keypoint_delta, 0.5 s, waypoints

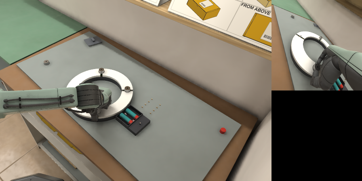R -119 702 549, 1 100 0, 14 0 99, 15, tips 22 32 129, 23 81 131, 8 53 90, -13 48 79. Base. Camera 1510, 4 72 69, 100 -5 0

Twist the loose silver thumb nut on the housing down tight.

R500500502511500496489500504t499499500m500500499r500500499 B500500500
